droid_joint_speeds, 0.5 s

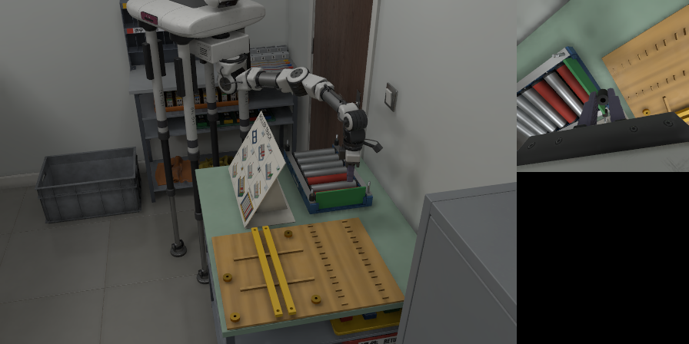R joints -16 105 114 40 -118 -87 -62, 936 -30 184, 0 0 -100, 67 -74 0, 19. Torso joints 674. Base. Camera 1862 -1242 1169, -64 54 -54, 66 76 -2

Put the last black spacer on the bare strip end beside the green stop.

[-0.25, -0.09, -0.03, -0.09, 0.07, 0.02, -0.03, 0.91, 0.000, 0.000, 0.000, 0.000]
